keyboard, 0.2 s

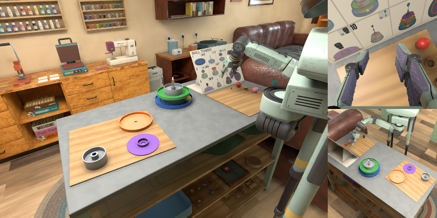R 390 398 1138, -6 86 51, 99 1 11, 50. Base. Camera 521, -3 48 87, 100 6 0

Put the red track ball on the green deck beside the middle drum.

> d43 f14 w17 e2
